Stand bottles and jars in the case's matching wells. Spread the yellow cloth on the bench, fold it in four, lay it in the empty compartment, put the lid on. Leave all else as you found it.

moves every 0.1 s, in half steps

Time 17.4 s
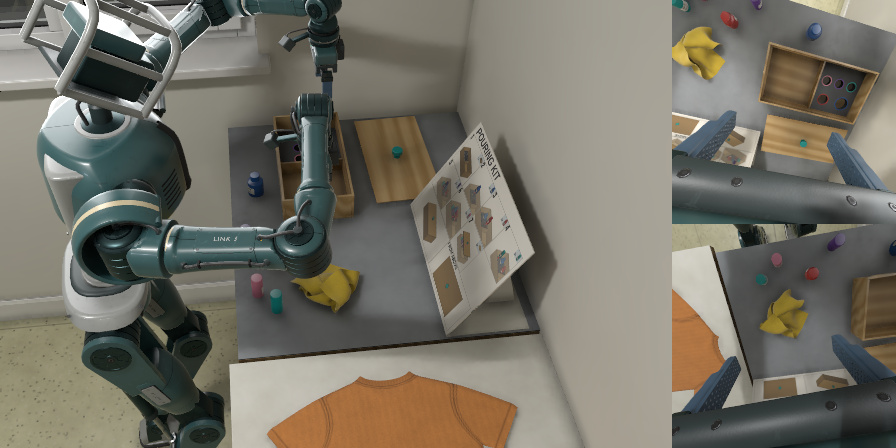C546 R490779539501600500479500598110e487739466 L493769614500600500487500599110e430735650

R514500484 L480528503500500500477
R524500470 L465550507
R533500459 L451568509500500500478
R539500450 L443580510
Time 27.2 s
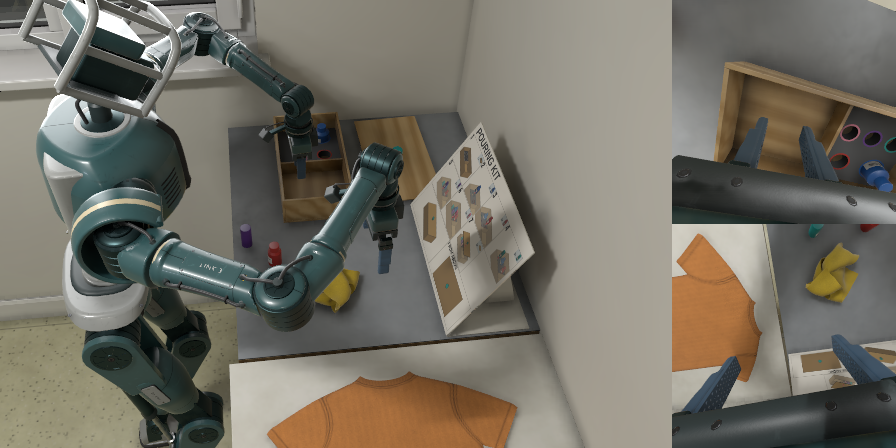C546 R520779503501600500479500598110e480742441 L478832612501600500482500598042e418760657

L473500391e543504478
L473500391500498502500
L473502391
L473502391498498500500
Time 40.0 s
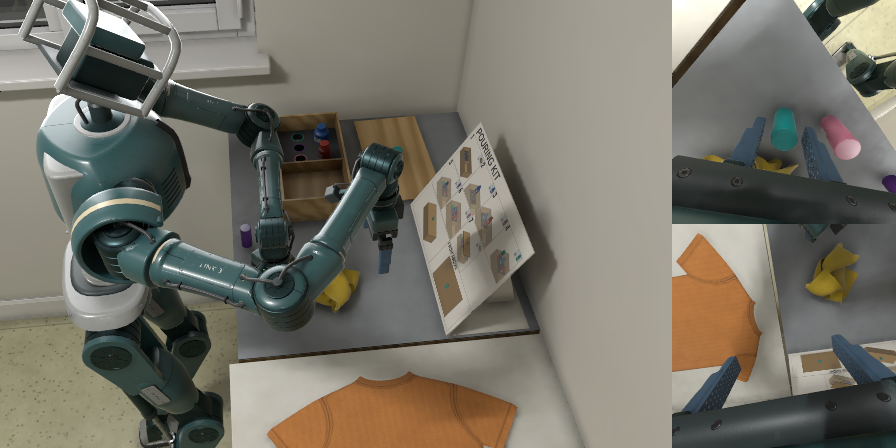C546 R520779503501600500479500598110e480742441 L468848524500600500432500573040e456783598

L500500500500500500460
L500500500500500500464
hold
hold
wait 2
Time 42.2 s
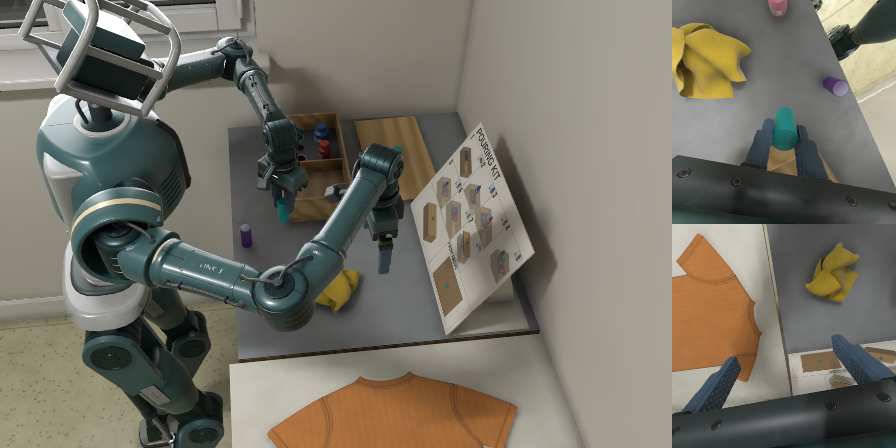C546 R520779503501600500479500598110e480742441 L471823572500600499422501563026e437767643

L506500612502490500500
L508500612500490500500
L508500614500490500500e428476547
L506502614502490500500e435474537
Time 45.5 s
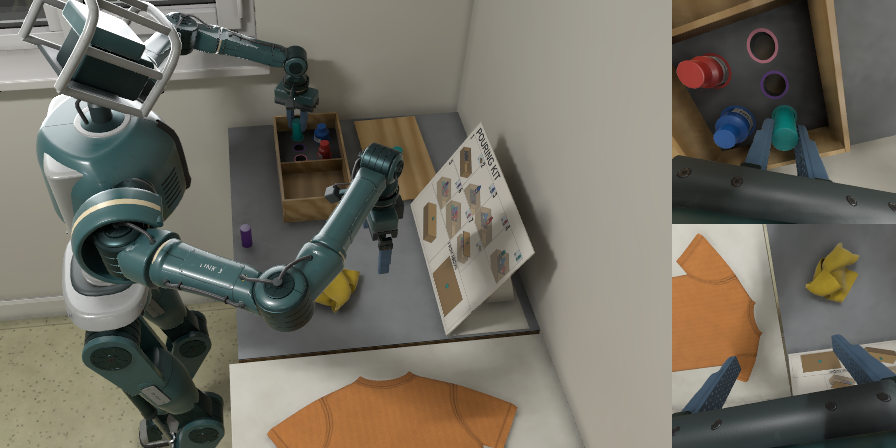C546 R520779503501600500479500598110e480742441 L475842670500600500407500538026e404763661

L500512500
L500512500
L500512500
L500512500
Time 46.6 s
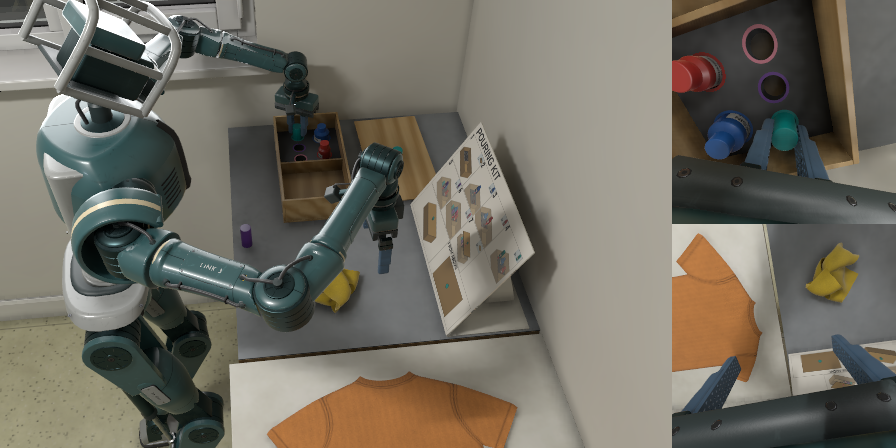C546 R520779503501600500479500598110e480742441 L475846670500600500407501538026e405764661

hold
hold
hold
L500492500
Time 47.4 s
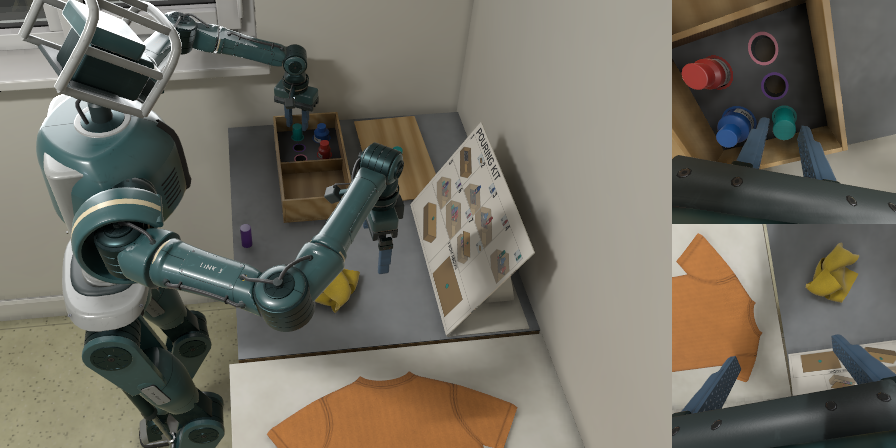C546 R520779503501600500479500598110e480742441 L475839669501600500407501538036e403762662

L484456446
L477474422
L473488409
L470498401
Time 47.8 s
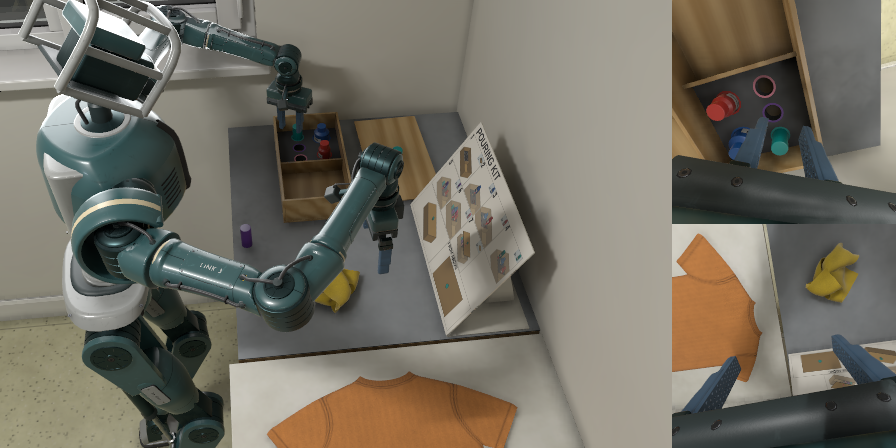C546 R520779503501600500479500598110e480742441 L471832655501600501407500537039e398759663

L469502397e496496501
L469502397498498502503e504498499
L469500395e508502499
L469500397498500500503
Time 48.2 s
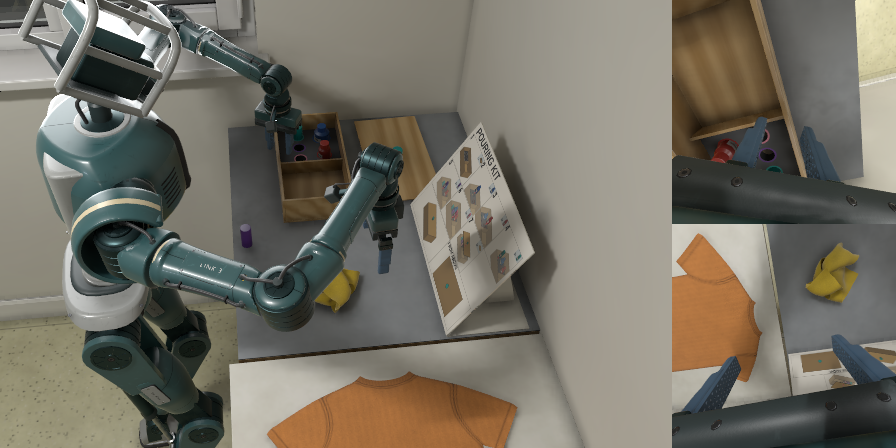C546 R520779503501600500479500598110e480742441 L464832633500600500407500536042e397759663

L469500397498500500500
L469500397
L469500397
L469500397498498500503
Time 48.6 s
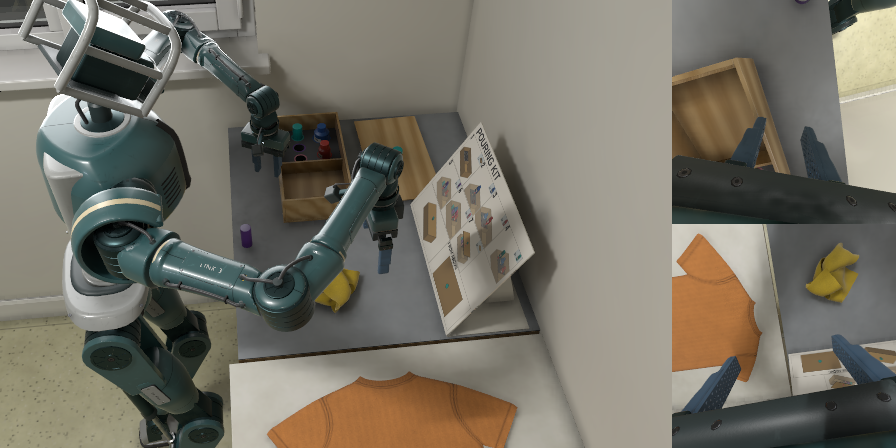C546 R520779503501600500479500598110e480742441 L458832614500600500407500536043e403762662

L469500397
L470500399e563526473
L470500399
L471506405
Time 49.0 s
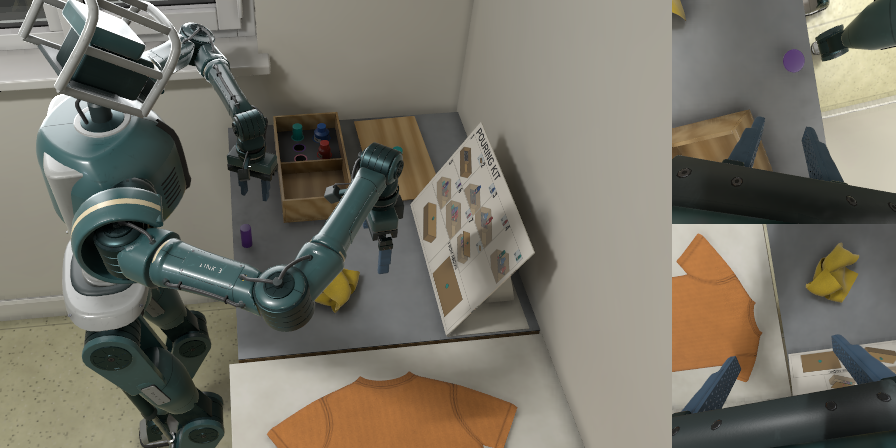C546 R520779503501600500479500598110e480742441 L451832590501600500406501535046e416768656

L472516417500498502500
L481520436
L488520457
L493514479
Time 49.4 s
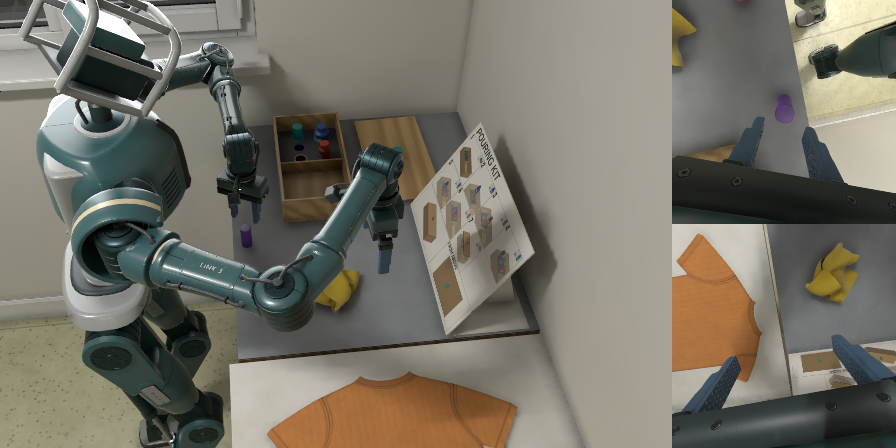C546 R520779503501600500479500598110e480742441 L447836576500600500406500535046e426776648

hold
hold
hold
L502512500
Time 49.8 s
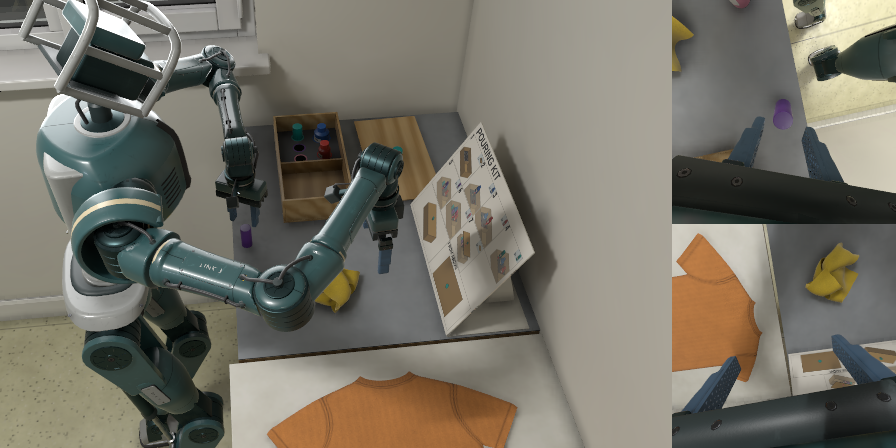C546 R520779503501600500479500598110e480742441 L446837575500600500406500535046e426777648

L502526500
L502540502
L502544502e495512497
L500540500e497510496
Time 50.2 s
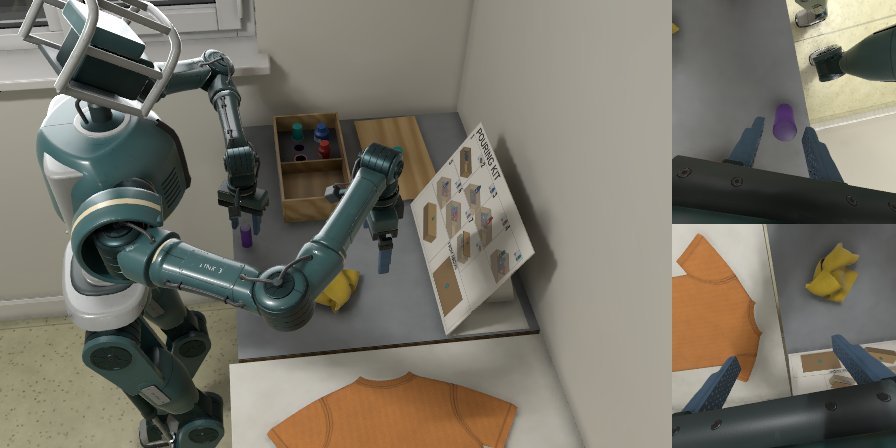C546 R520779503501600500479500598110e480742441 L447845575500600500406500534046e425780647

L500528498
L500516500
hold
hold
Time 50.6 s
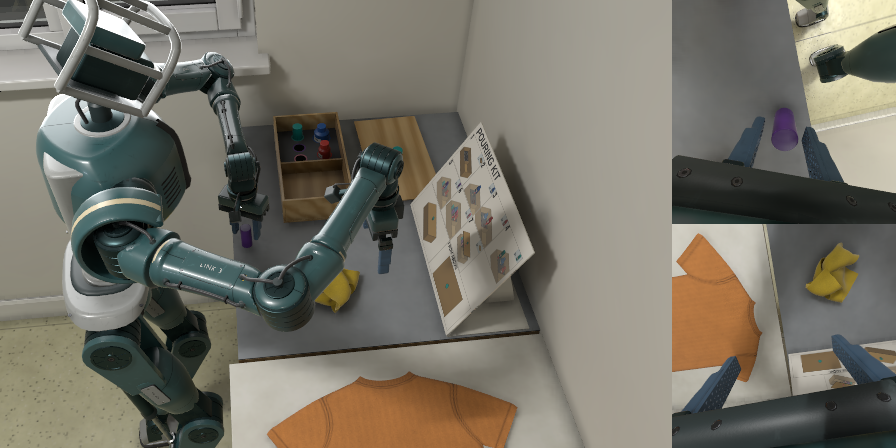C546 R520779503501600500479500598110e480742441 L447848575500600500406500535046e425781646

L500500500500500500460
L500500500500500500460
L500500500500500500460
hold
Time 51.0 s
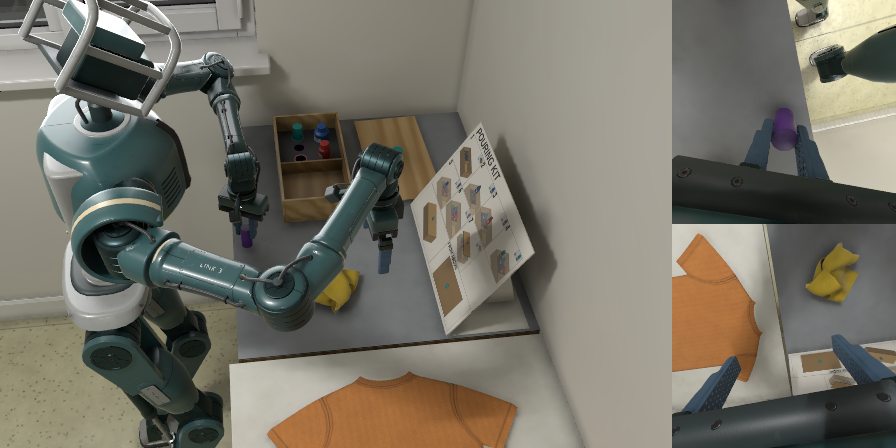C546 R520779503501600500479500598110e480742441 L447848575500600500406500535026e425781646

hold
hold
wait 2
L500486500
L500468500
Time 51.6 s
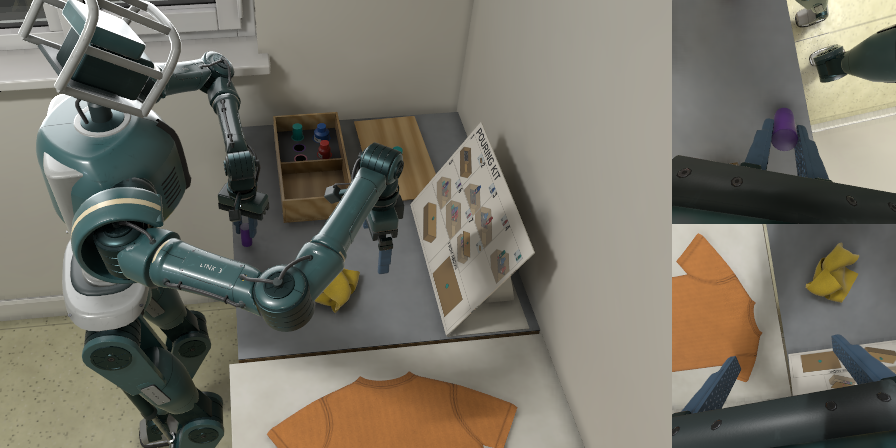C546 R520779503501600500479500598110e480742441 L447846575500600500406500535025e425781646

L500444500
L500428502
L505416507
L508418517e504452518
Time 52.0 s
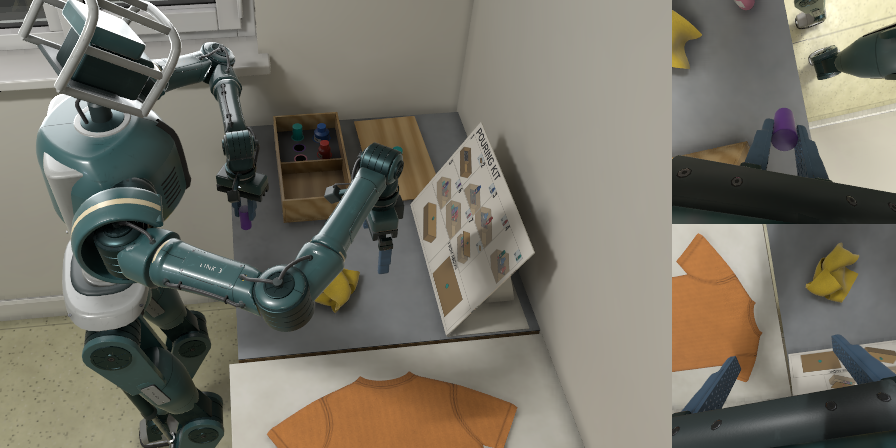C546 R520779503501600500479500598110e480742441 L447833576500600500406500535025e426775648

L513434537
L520456558
L527478579
L533492594
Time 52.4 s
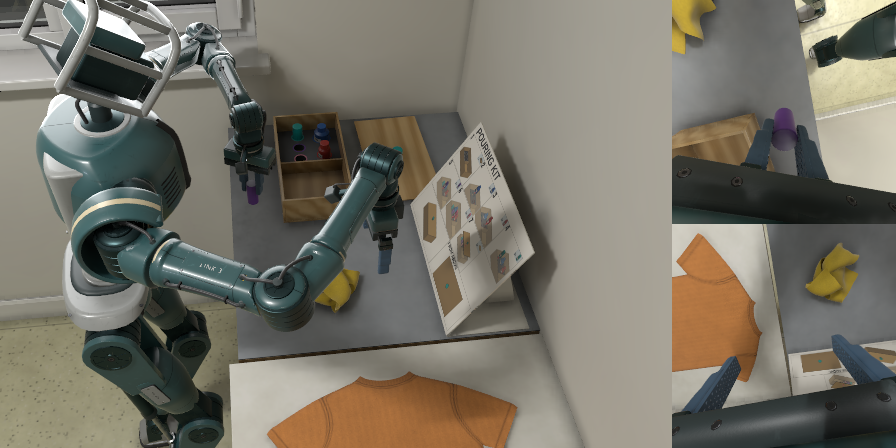C546 R520779503501600500479500598110e480742441 L451823587500600500406500535025e419766655

L536500600500502500500
L537502602
L537500602502500498500
L534500600502500498500
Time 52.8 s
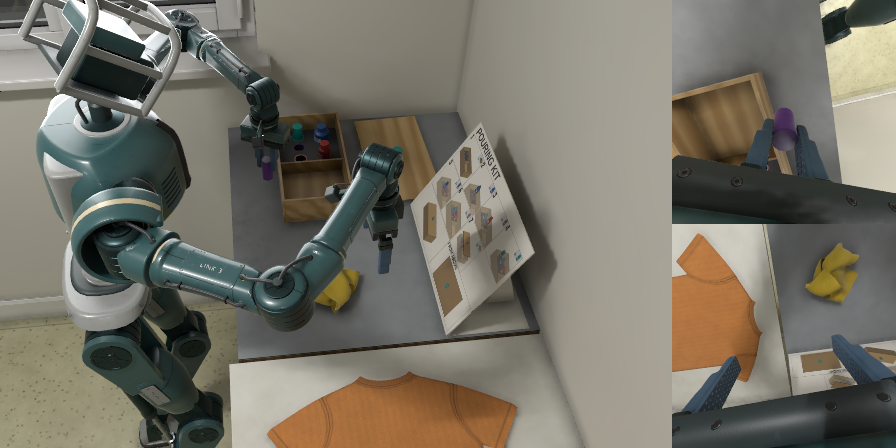C546 R520779503501600500479500598110e480742441 L460822611500600500406500535025e405761661

L534500600
L535500602
L537500602
L536502600
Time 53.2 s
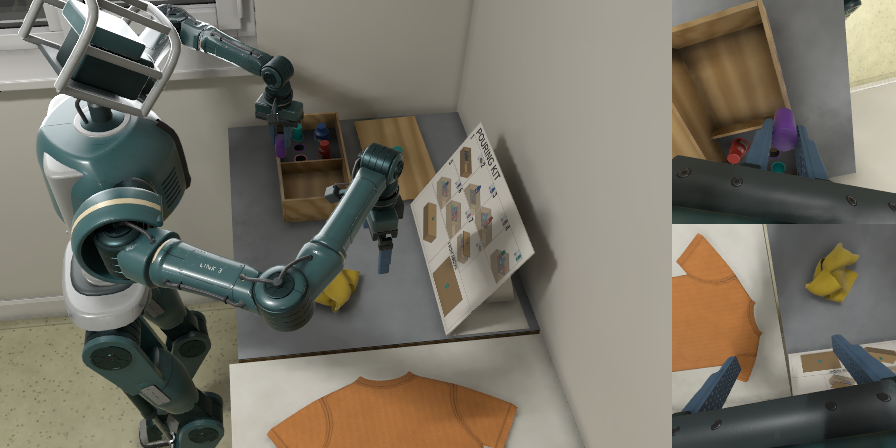C546 R520779503501600500479500598110e480742441 L467822632500600499407500536025e399758663

L536500600502502500500e498488502
L534500598
L531506593
L527518579
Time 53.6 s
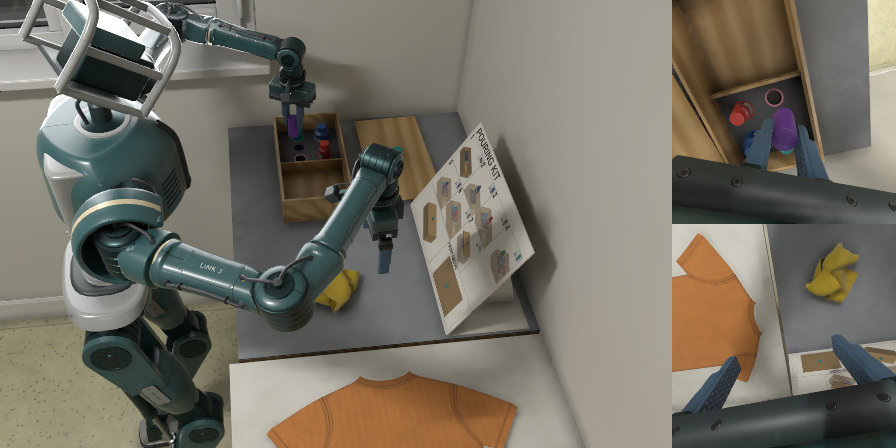C546 R520779503501600500479500598110e480742441 L474823652500600499407500536025e400757663

L520534558
L513550537
L504560518
L501560504
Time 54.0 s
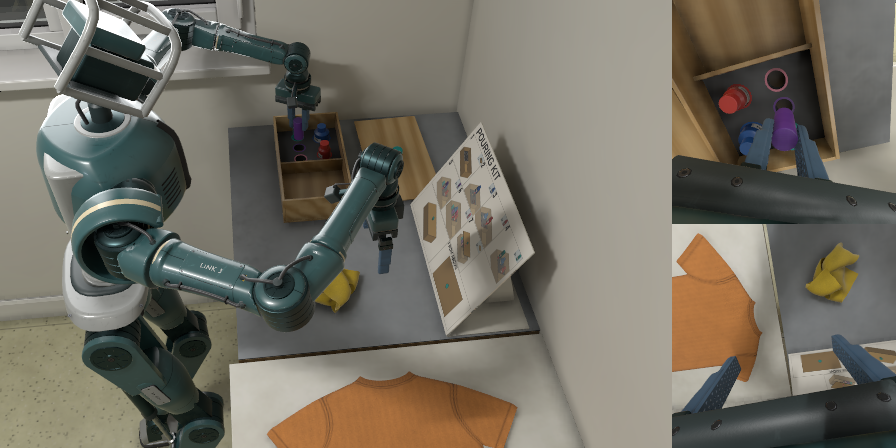C546 R520779503501600500479500598110e480742441 L477832659500600500407500536025e403760662

L500548498
L500530500
L500514500
hold
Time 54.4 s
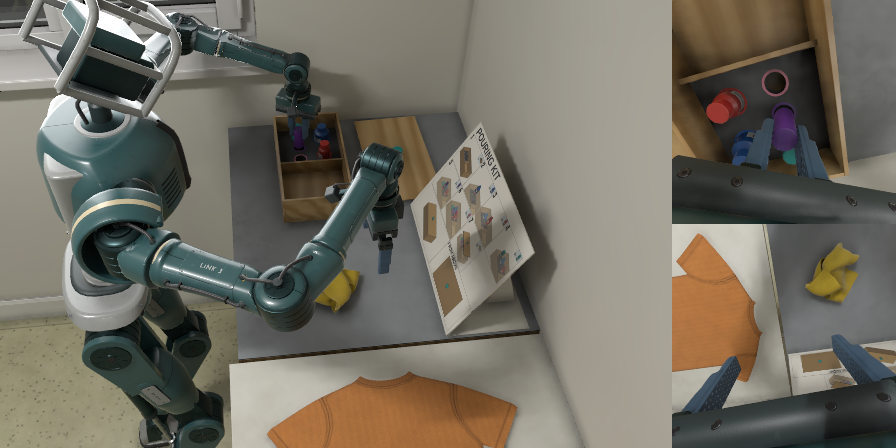C546 R520779503501600500479500598110e480742441 L477840659500600500407500536025e404763661

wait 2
L500500500
L500504500
L500508498
L500510498
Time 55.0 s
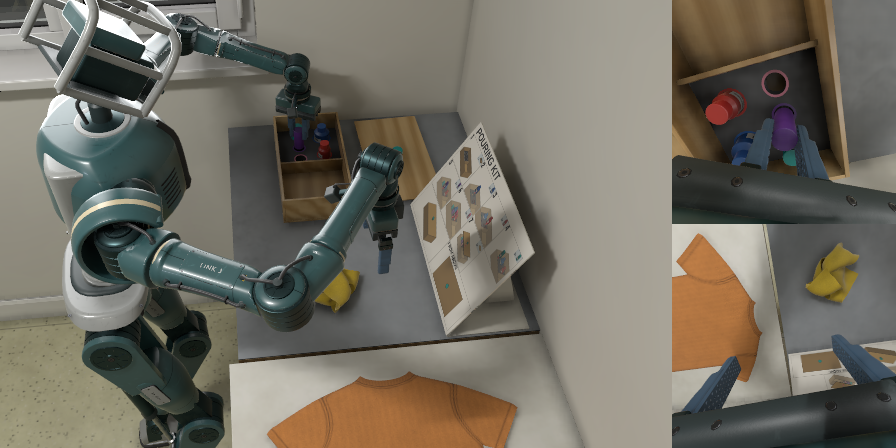C546 R520779503501600500479500598110e480742441 L477840659500600500407500536025e405763661

L500510500
L500512500
L500512500
L500512500
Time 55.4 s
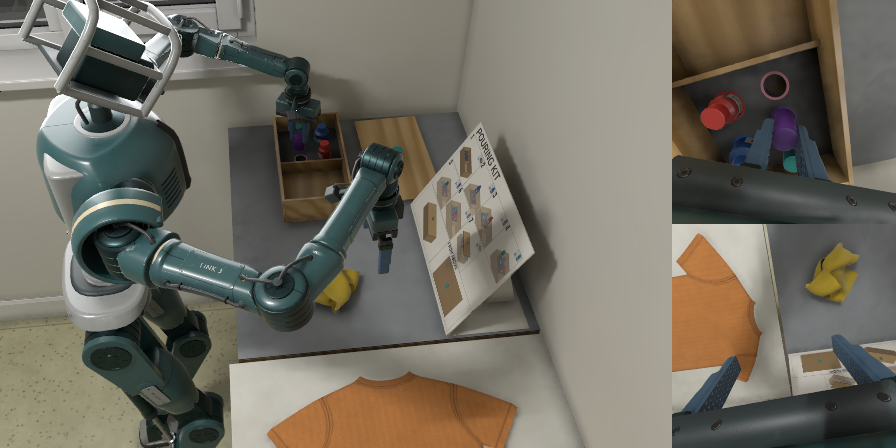C546 R520779503501600500479500598110e480742441 L477843659500600500407500536025e405764661

L500512502
L500512500
L500510500
L500510500
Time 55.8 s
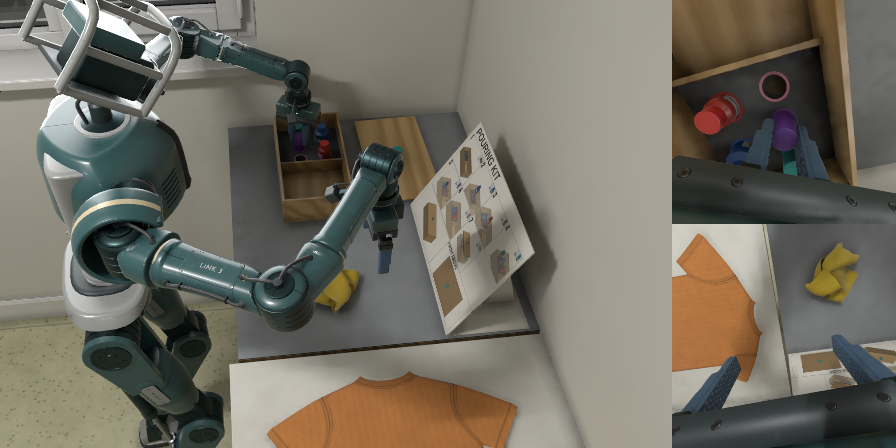C546 R520779503501600500479500598110e480742441 L477845659500600500407500536025e406765660

L500510500
hold
hold
L500500500500500500510
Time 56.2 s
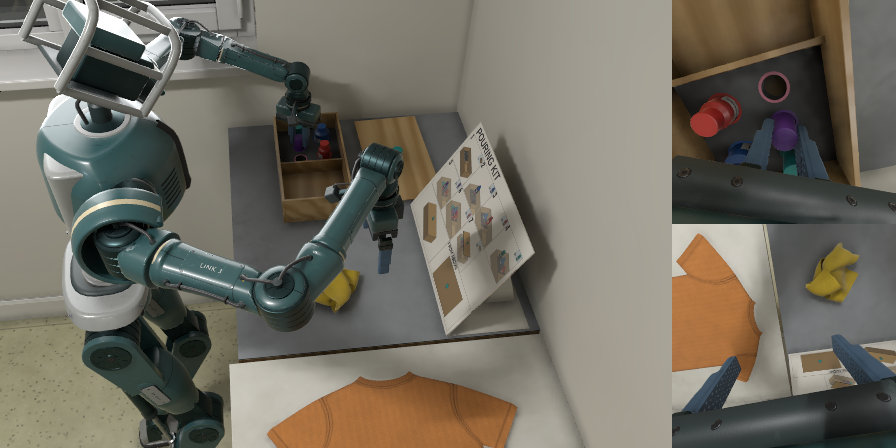C546 R520779503501600500479500598110e480742441 L477846659500600500407500536025e406765660

hold
hold
hold
L500498500
L500488500
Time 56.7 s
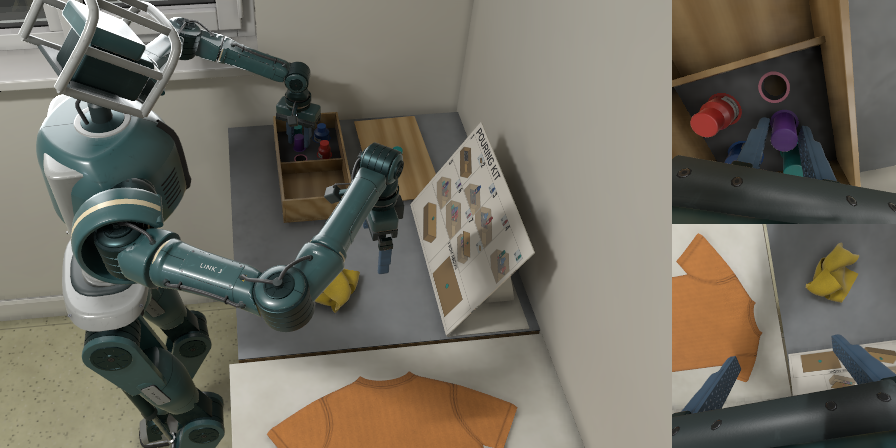C546 R520779503501600500479500598110e480742441 L477846659500600500407500536035e406765660

L500472498
L499450492
L497438480500500500503
L494446456
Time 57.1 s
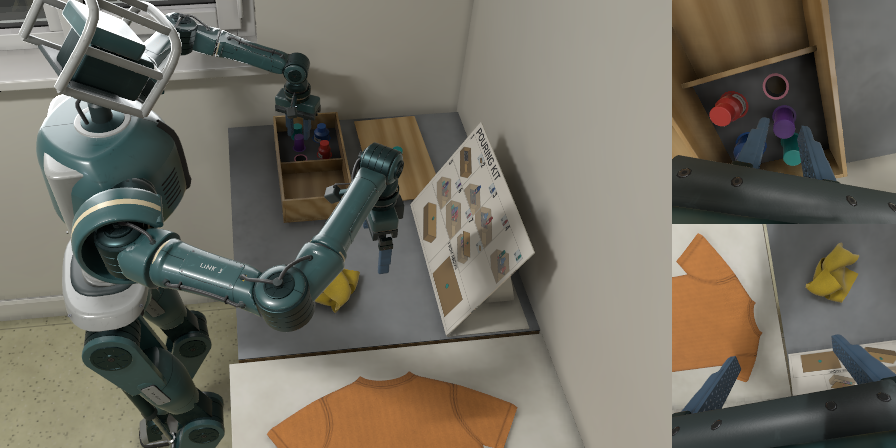C546 R520779503501600500479500598110e480742441 L476837657500600500407500536039e403762662

L488466431e494486503
L485484409e498488502
L482496398
L483502391
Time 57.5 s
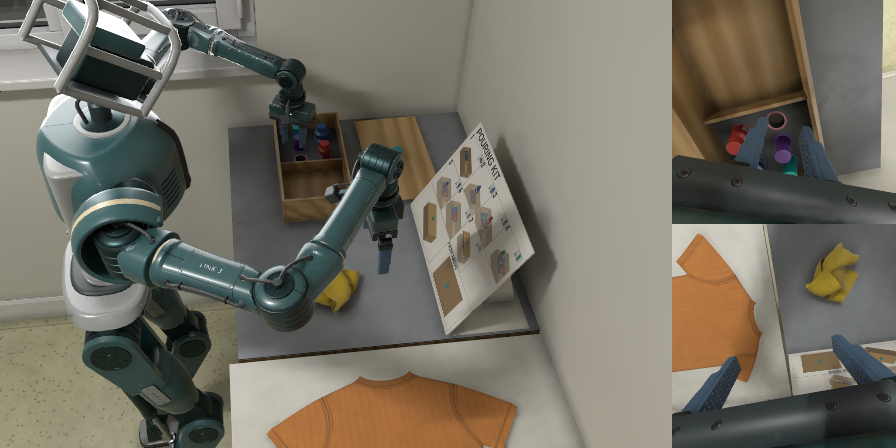C546 R520779502501600500479500598110e480742441 L473833640500600501407500536038e403760662

L483500391498500500503
L483500391
L481500392
L481502392
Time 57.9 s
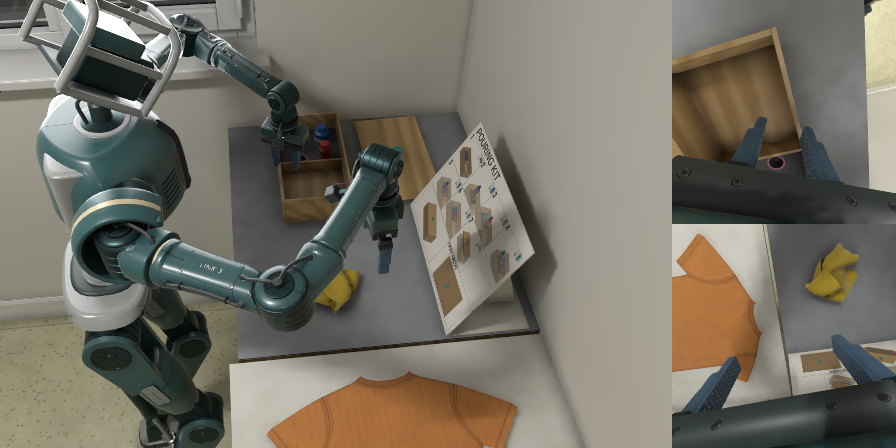C546 R520779503501600500479500598110e480742441 L469833617500600500407500536041e409764660

L481502392
L483500393e558522470
L483500391500500500503e564520465
L483500391
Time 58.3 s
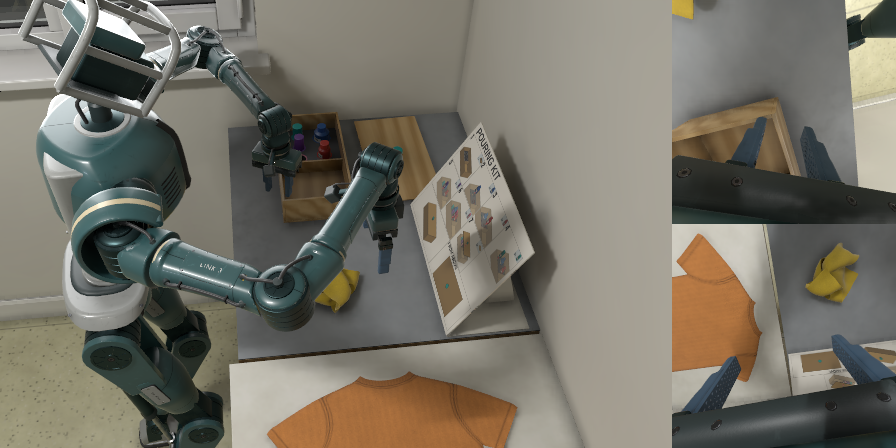C546 R520779503501600500479500598110e480742441 L466833594500600500407500536045e421768654

L481500394
L481500392
L481500394
L481500392e566528426
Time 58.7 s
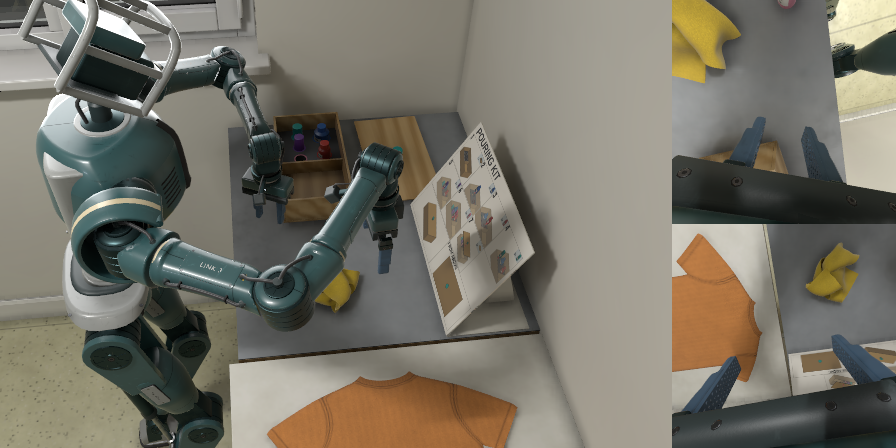C546 R520779503501600500479500598110e480742441 L462833571501600501407500536044e435775642

L481500394498500502503e563524418
L483502393e558524413
L482504398
L483510405
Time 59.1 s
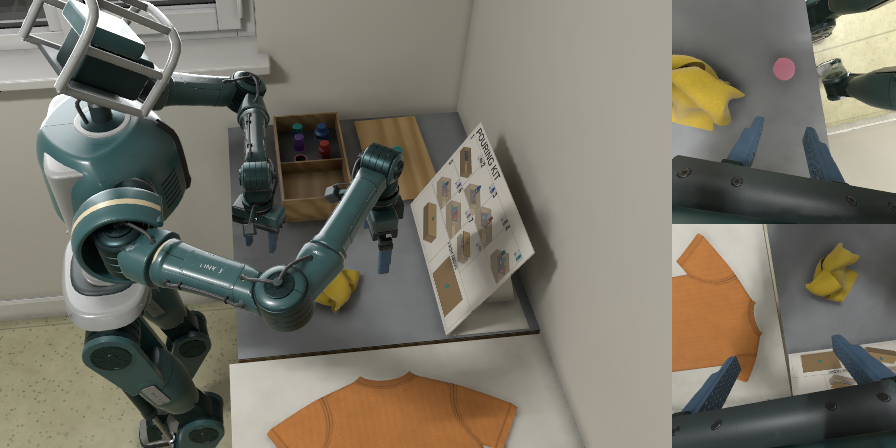C546 R520779503501600500479500598110e480742441 L458833549500600500407499536047e447781623

L487518421
L490520445500500498500
L494518469
L498510486
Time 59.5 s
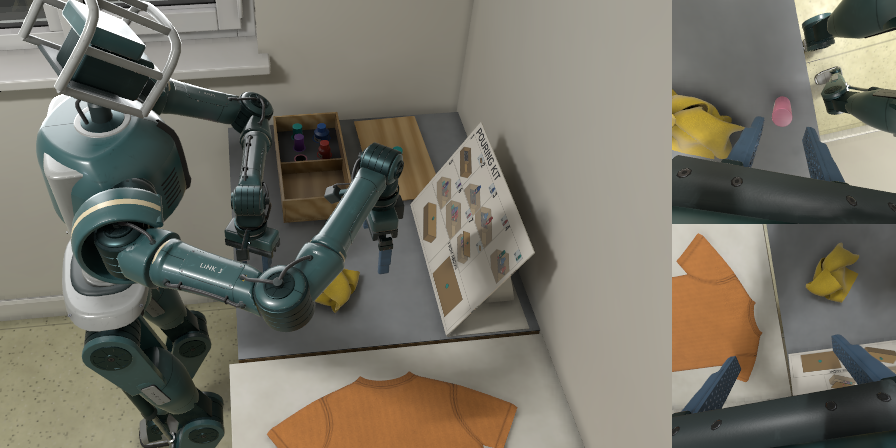C546 R520779503501600500479500598110e480742441 L456837536500600501407500536047e451785611

L499504496
hold
hold
L502510502
L504524501
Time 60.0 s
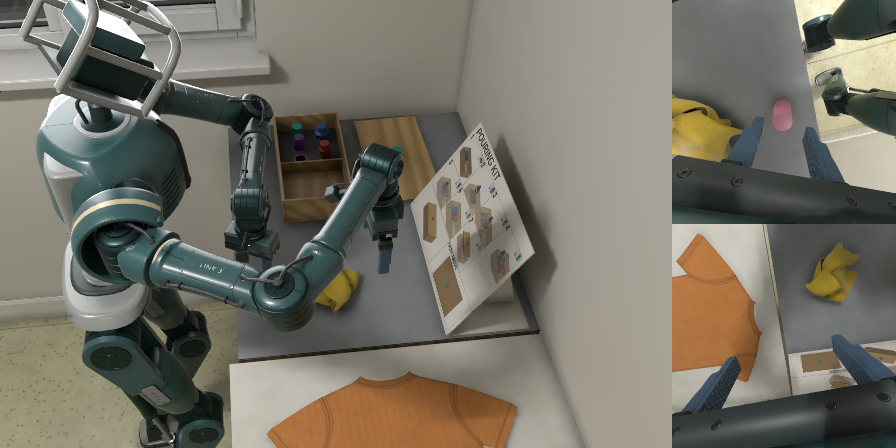C546 R520779503501600500479500598110e480742441 L456838536500600500407500536047e451786611

L504538501
L502542502
L500538500e494508499
L500528500
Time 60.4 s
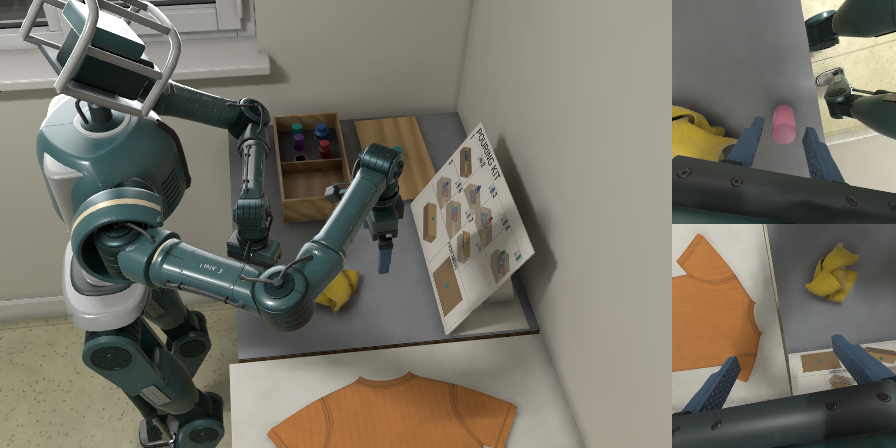C546 R520779503501600500479500598110e480742441 L456846536500600500407500536047e449789611

L500514500
hold
hold
L500500500500500500460
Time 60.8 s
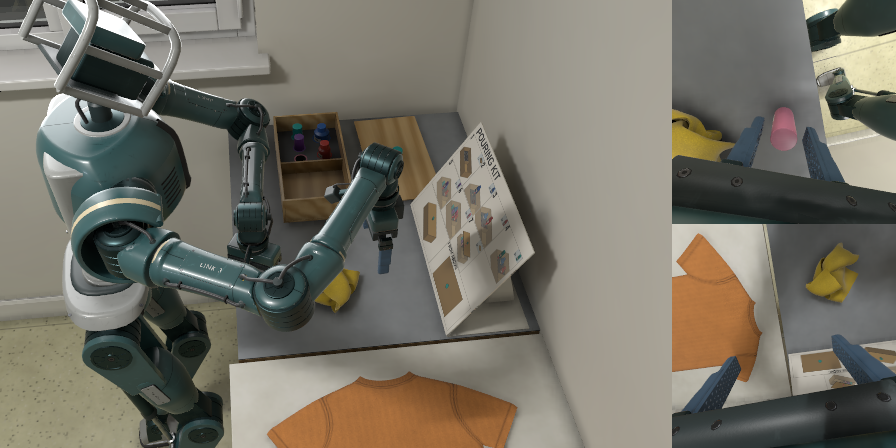C546 R520779503501600500479500598110e480742441 L456848536500600500407500536047e448789611

L502500500500500500460
L500500500500500500460
L500500500500500500466
L500500500
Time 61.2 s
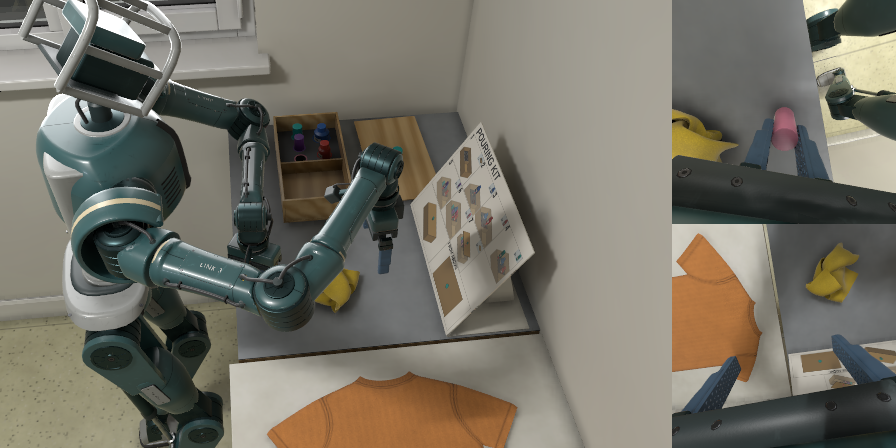C546 R520779503501600500479500598110e480742441 L456848536500600500407500536026e448789611

hold
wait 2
L500486500
L500468500
L502444500
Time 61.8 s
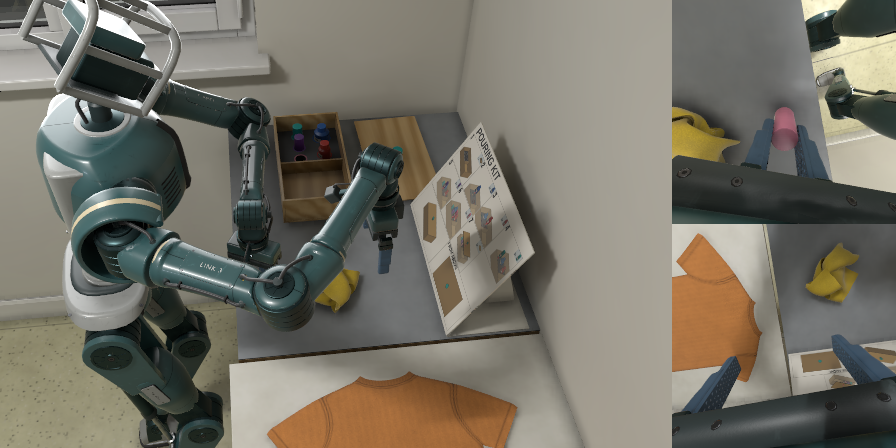C546 R520779503501600500479500598110e480742441 L456845536500600500407500536026e449788611

L500426502
L501416508e519462507
L505418520
R495506507 L510434541
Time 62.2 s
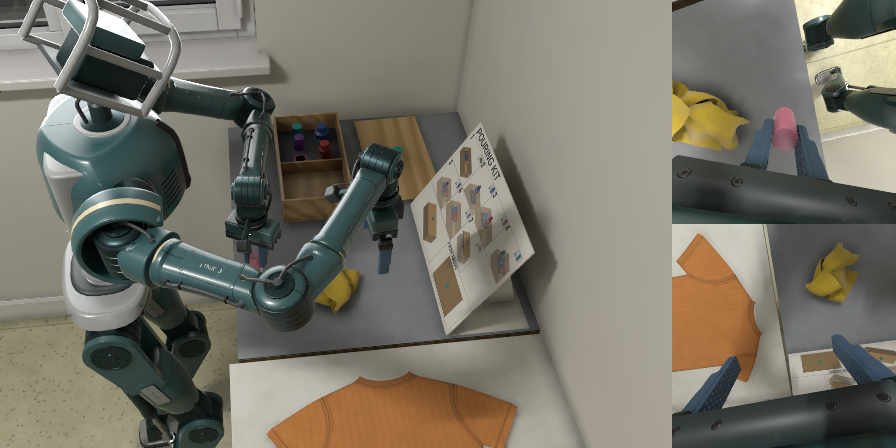C546 R520779502501600500479500598110e480742441 L457828538501600500407501536026e452781613

R488514514 L513456563
R478530529500502500500 L516480585
R468546543500504500500 L518494600
R457558554500504500500 L521500606
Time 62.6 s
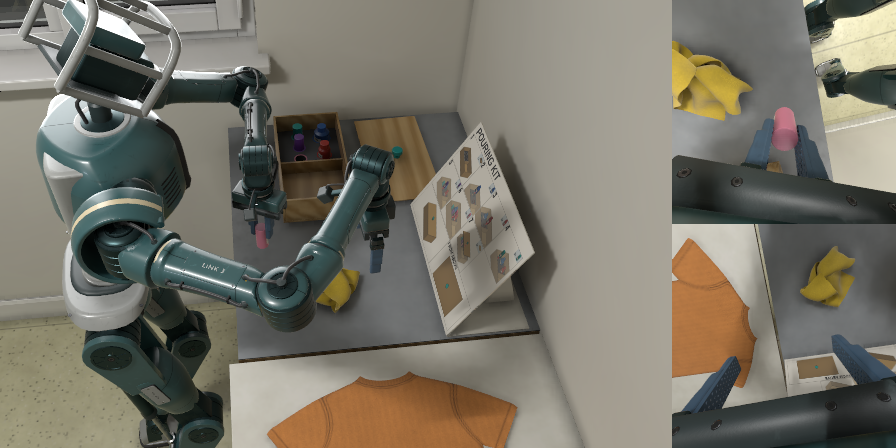C546 R515785508501600500481500598110e481744443 L460822555500600500407500536026e446776628

R450566560500504500500 L521502606
R448570562500504502500 L521502606e435472582
R448570564500504502500 L521502606e433470572
R449568566500504500500 L521500606e430472564
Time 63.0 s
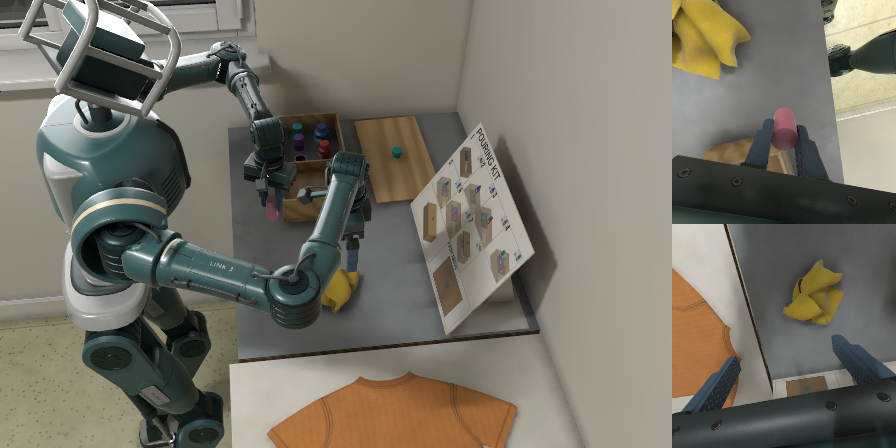C546 R505800521500600500484500599110e484751450 L464823577500600500407500536026e433771646

R448570564500504500500 L521500606e431472556
R448568562502504500500 L521500608
R452564557502504502500 L521500606
R460552548500504502500 L521500606
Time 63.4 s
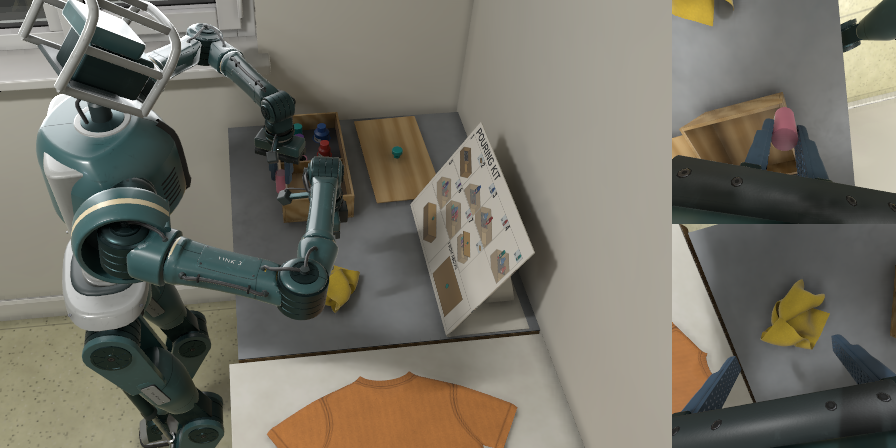C546 R496812533500600500487500599110e486758460 L468823597500600500407500536026e418765656

R471538536500504500500 L519500606
R485522522 L519500606
R493510509 L521500606
L521500606
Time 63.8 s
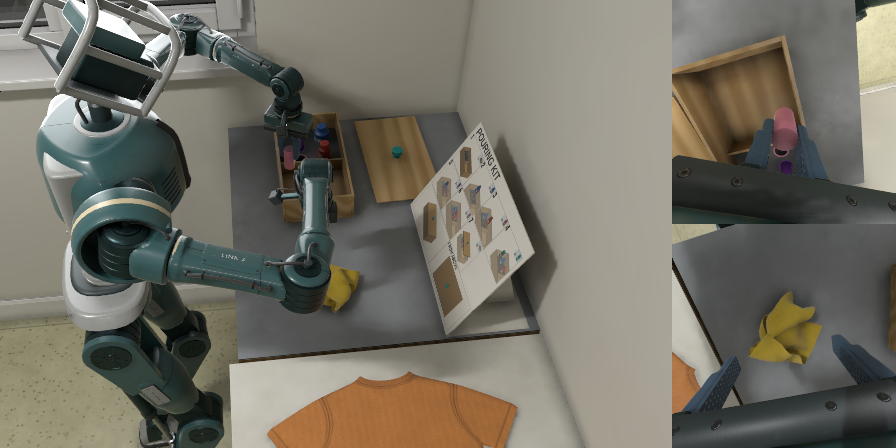C546 R490820540500600500489500599110e486761465 L473823622500600500407500536026e408762660

L521502604
R500500500 L518508596
L516516587
L511532563
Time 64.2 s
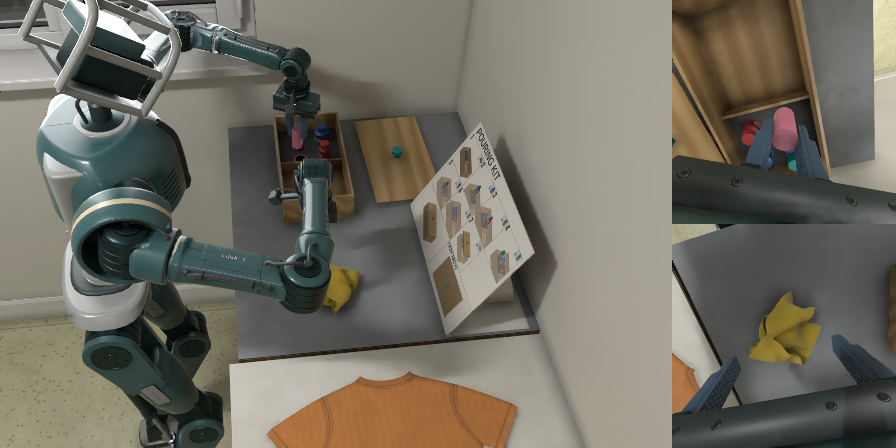C546 R490820540500600500489500599110e486761465 L477824642500600499407500536026e404761661

L508548541e506508497
L504560518e510508497
L501560506e509516495
L498548500e505516495
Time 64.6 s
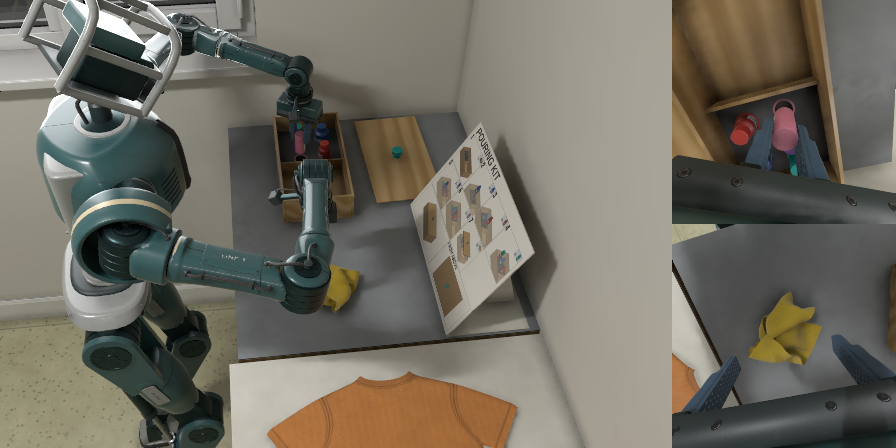C546 R490820540500600500489500599110e486762465 L478834648500600500407500536025e406763661

L498530498
L500514498
L500506500
hold
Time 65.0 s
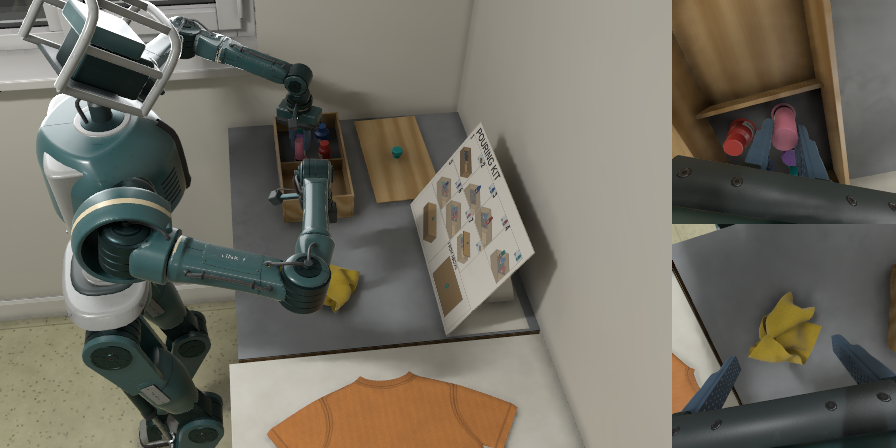C546 R490820540500600500489500599110e486761465 L478840648500600500407500536026e406765660

hold
hold
L502500500
hold
L502504500
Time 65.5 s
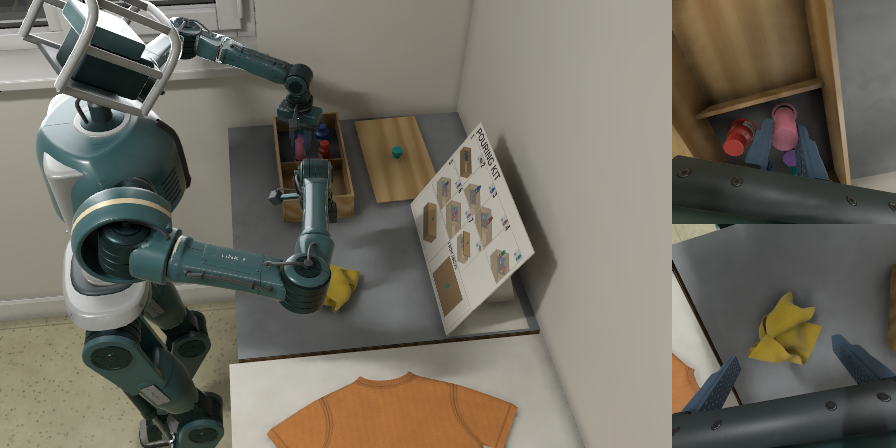C546 R490820540500600500489500599110e486761465 L478840648500600500407500536026e406765660

L502508500
L500512500
L500512500
L500512500
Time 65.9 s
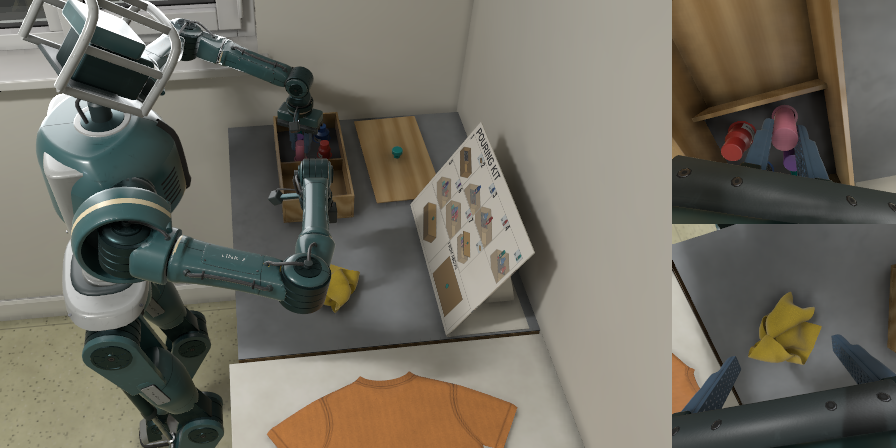C546 R490820540500600500489500599110e486761465 L478843648500600500407500536026e407766660

L500512500
L498512500
L498512500
L500512500
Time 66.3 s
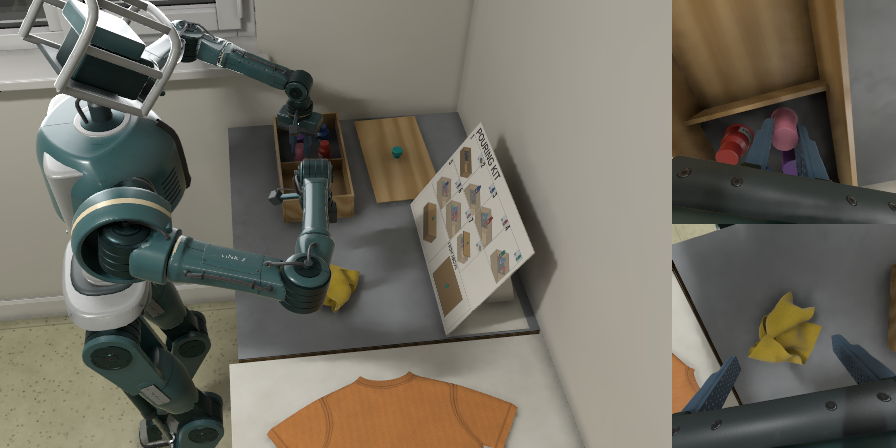C546 R490820540500600500489500599110e486761465 L478845648500600500407500536026e407767660

L500510500
L500506500
L500502500
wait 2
L500500500500500500510
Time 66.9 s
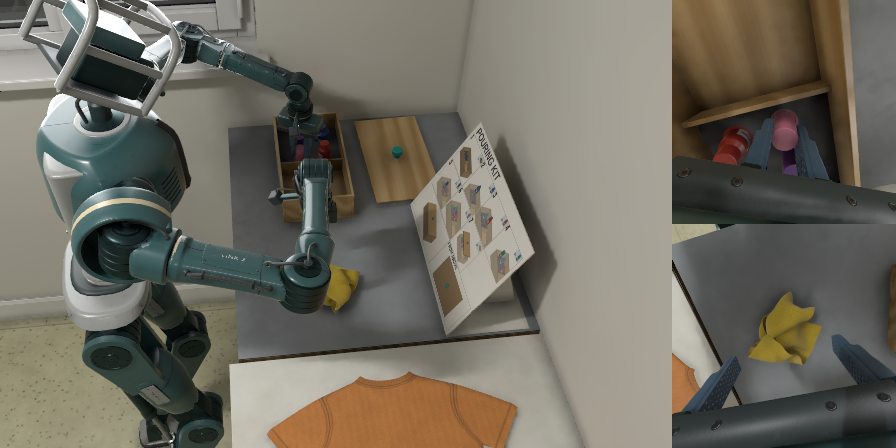C546 R490820540500600500489500599110e486761465 L478846648500600500407500536026e407767659

hold
hold
hold
R501500492500500500491 L500492500
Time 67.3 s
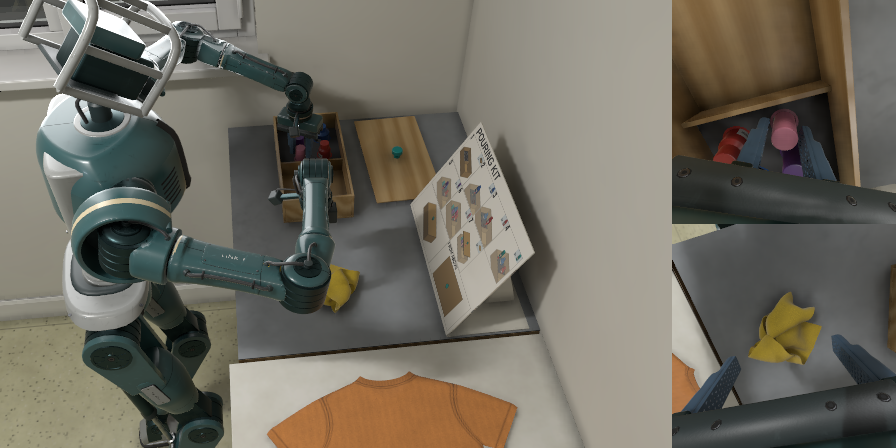C546 R490820540500600500489500599110e486761465 L478846648500600500407500536036e407767659

R501500476 L500480500
R503498451500500500483 L501460496
R504496425 L504442487500504500500
R505494404500500500490 L508440469500510500500
